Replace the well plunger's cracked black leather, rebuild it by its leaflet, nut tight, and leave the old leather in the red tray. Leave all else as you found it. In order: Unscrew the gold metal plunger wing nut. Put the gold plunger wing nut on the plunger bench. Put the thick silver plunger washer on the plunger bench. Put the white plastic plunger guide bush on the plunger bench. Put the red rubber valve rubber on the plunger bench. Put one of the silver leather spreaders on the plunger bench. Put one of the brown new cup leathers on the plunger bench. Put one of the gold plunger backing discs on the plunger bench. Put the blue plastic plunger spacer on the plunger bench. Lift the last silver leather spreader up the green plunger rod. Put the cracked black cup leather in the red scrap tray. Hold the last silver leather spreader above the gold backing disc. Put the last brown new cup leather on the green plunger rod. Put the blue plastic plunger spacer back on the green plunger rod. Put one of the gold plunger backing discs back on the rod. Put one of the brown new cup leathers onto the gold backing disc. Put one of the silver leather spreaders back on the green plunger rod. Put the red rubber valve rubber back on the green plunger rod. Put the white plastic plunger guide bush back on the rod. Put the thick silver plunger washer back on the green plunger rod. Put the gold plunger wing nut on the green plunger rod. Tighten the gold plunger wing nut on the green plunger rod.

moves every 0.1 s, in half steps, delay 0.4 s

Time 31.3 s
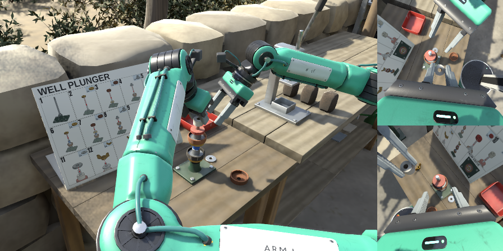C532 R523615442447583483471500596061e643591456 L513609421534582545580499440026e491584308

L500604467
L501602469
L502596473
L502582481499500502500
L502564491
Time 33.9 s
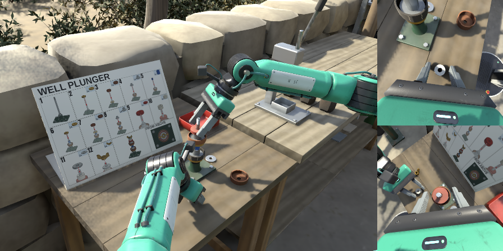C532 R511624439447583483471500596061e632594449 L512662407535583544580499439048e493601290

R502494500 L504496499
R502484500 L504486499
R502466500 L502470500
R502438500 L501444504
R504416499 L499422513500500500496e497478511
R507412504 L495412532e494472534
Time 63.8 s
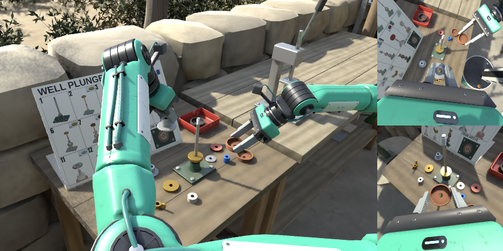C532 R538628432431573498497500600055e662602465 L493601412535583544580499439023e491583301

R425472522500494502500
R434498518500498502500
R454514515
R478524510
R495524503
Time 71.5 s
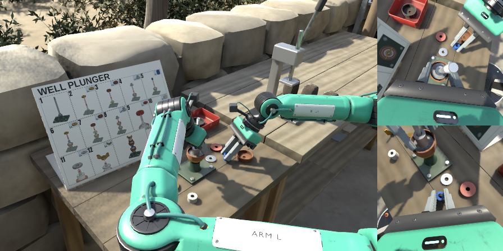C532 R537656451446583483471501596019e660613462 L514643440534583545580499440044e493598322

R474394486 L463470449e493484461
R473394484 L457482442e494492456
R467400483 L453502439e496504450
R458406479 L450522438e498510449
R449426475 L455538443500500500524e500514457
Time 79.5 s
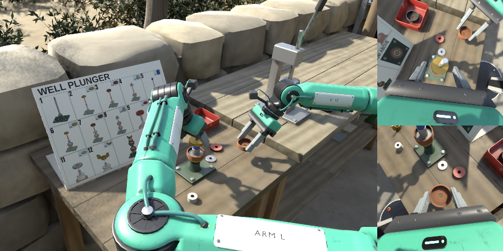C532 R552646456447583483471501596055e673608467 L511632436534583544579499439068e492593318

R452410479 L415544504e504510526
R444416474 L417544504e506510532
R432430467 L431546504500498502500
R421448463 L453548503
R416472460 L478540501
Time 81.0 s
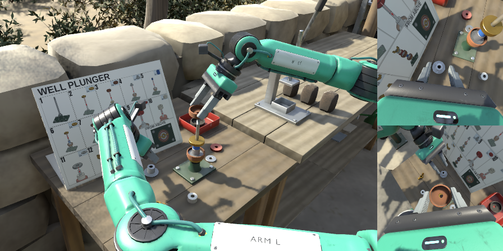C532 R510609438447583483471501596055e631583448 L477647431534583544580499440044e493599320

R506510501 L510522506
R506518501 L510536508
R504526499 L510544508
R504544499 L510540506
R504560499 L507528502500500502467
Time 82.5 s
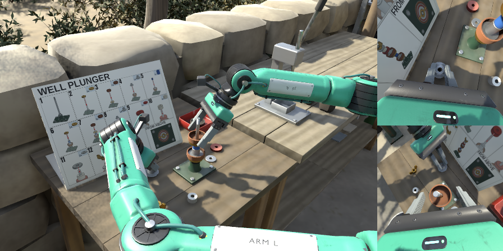C532 R511631439447583483471501596081e633595449 L479659433534583544580499440023e494604322

L504488499
R504496501 L504470499
R515490503 L506438501
R526482506 L511414502e497466503
R544470512 L521398501e495456503
R556466519 L532392503e496454501
R555480532 L538392505
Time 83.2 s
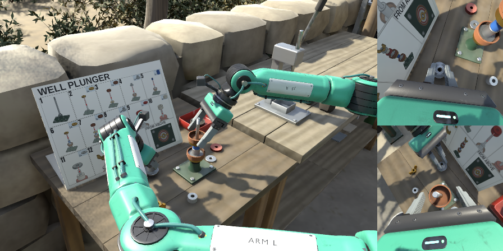C532 R511631439447583483471501596081e633595449 L480655433534583544580499440023e494604322

R546502545 L541392507
R537532561 L543394506
R534550572500500500481 L545396506
R536560580 L555404507e504462516
R535560578 L568416510e505464519
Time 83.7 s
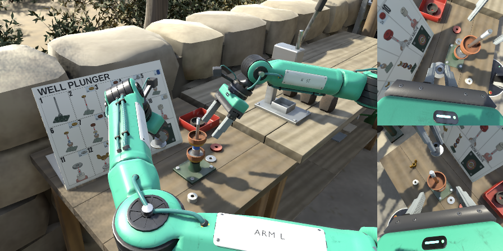C532 R521626443447583484471500596081e643593456 L485631434534583544580499440023e493593321

R530560565 L579442512e505474519
R524558548 L581472511e504488516
R512548526 L570500510e503500512
R506534507 L553514508
R502516500 L532520503
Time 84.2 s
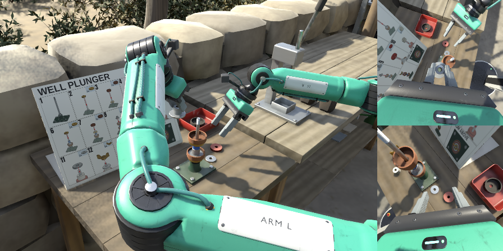C532 R531640464447583483471501596062e652601460 L500605437534583544580499440023e493583323

L515522501
L504514499
R503496497
hold
hold
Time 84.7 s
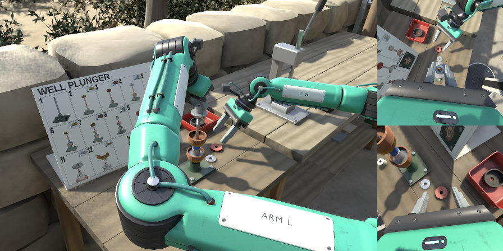C532 R533650469447583483471501596062e653607460 L514607439534583544580499440023e493582324

R500508498 L504502499
R495522497 L501510498
R491538496 L501518498
R491544496500500502500 L501526498
R495540497 L502542500
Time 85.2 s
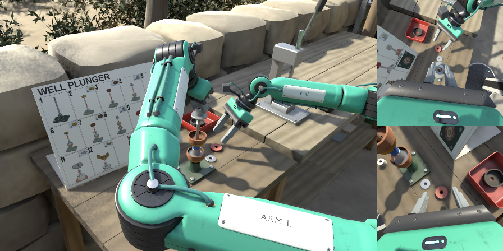C532 R533650469447583483471501596062e654607460 L514608439534583544580499440023e493583324

R497528497500500502466 L502554500
R500514498 L502560500
L501554498e500520500
L503540497
L504522499500500500521
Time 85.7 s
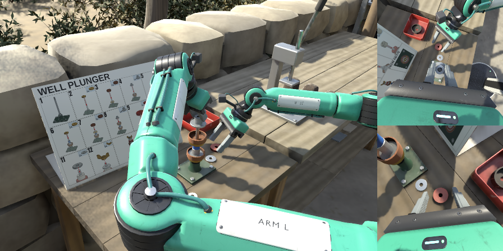C532 R531659468446583483471501596062e651611458 L513615439534583544580499440023e493586323

L502510500
hold
hold
hold
hold
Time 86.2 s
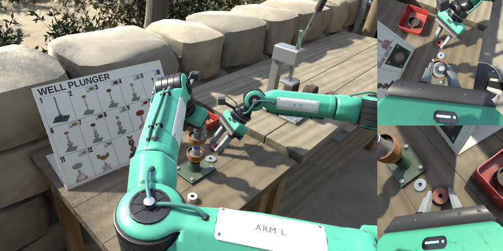C532 R530661468446583483471500596041e651613457 L513628439534583544580499440043e493591322

R504496499
R504484499
R503468497 L503496497
R501442496 L498490492
R498418492 L489482482
R491400481 L478472466
R487394472 L472466451
R484392467 L476480444
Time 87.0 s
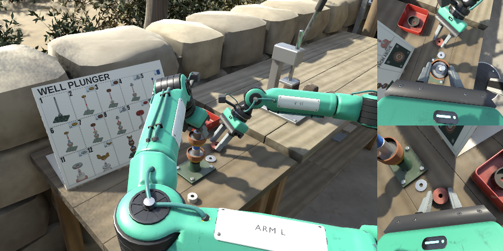C532 R530659468446583483471500596041e651611458 L513628439534583544580499440044e493591322

R482392467 L488506441
R482394467 L501536436
R479398462 L510558430500500500504e499516428
R472406453 L514568423e502516423
R466416442 L516570422e505518427
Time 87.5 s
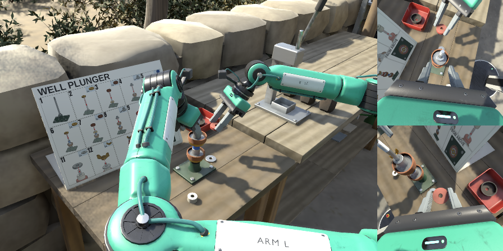C532 R527634463446583484471500596041e648598459 L507623429534583544580499440044e492590313

R461446433 L513570435e506516439
R458472430 L509564453
R466498442500500500500 L506550474
R475512457 L504534491
R488522476 L504516499
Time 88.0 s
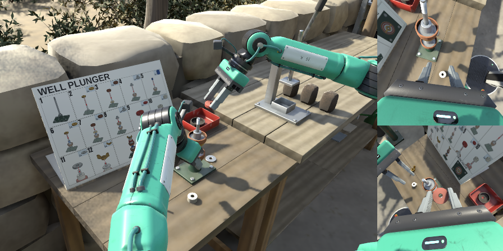C532 R520608452446583483471500596041e640584454 L509638410534583544580499440044e492594293

R500524490
R503514497 L502498500500500502500
L502496500
hold
hold
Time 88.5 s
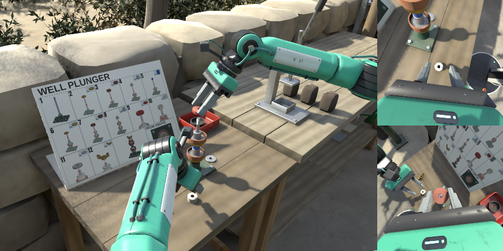C532 R511608439447583484471500596041e631582448 L510650404535583544580499440048e493596287

R502504500 L505510503
R502512500 L508522508
R502520500 L511538510
R504526499 L511546510498500500500
R504540499 L510542508
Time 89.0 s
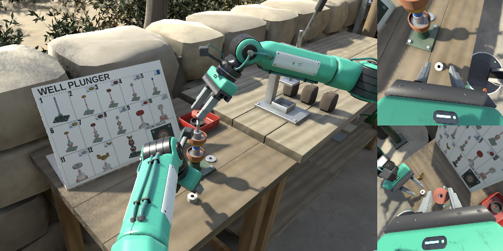C532 R511610438447583483471500596041e631583448 L510650404534583545580500440048e493596287

R504550501 L507528504500500500467
R504542501 L504516501
R504526499500500500521
R504512499
hold
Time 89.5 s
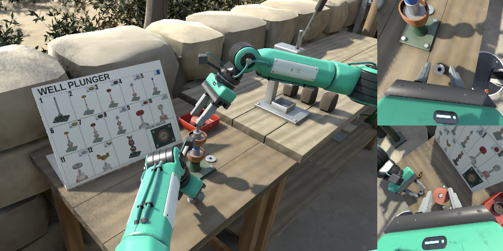C532 R511617438447583484471500596041e632587449 L512659406534583544580499439048e493600290

hold
hold
hold
hold
hold
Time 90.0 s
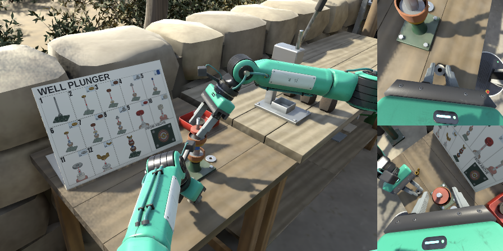C532 R511624439447583483471500596062e632591449 L512662407534583544580499439026e493600291

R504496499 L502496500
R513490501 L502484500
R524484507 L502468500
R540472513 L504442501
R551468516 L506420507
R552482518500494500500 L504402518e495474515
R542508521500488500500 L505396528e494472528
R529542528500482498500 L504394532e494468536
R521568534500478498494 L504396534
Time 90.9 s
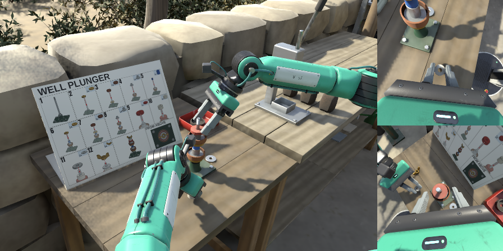C532 R515621440447583483471500596062e636590452 L512655407534583544580499440026e492599290

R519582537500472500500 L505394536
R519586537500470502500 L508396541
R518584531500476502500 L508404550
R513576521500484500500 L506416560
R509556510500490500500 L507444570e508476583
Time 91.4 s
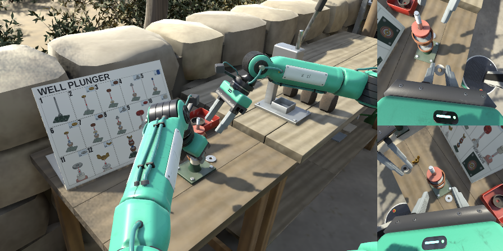C532 R524627447449583477459500591055e644595457 L512629414534583544580499440026e491591297

R505534503 L508472574502500500500e510482578
R502514500 L507498564
R504504499 L505514548
L504522526
L502522508
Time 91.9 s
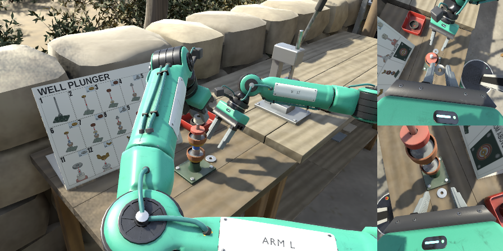C532 R527648454454583467443500582056e644606455 L513607428534583543580499440026e492583314

L502514500
hold
hold
hold
R500508498 L504502499
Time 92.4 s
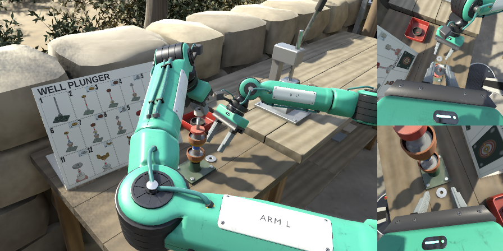C532 R527650454454583468442500582056e644607455 L513610439534583544580499440026e493584324

R497522497 L504506499
R494538493 L504512499
R492548492 L504514499
R492542494 L504520499
R497530495 L502526500
R501514498502502501500 L502530500
